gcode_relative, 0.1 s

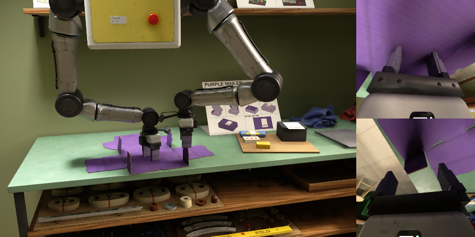R 124 -174 98, 0 0 -100, 100 3 0, 94. L 183 -24 15, 0 0 -100, -85 -53 0, 60. Base. Camera -1208 -107 534, 97 -3 -25, -3 -100 -1

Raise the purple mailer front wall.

T1 G91 G1 X0.0 Y-0.3 Z-14.8 A0.0 B0.0 C3.3 S93.6
T2 G91 G1 X0.0 Y0.0 Z0.0 A0.0 B0.0 C0.0 S60.0
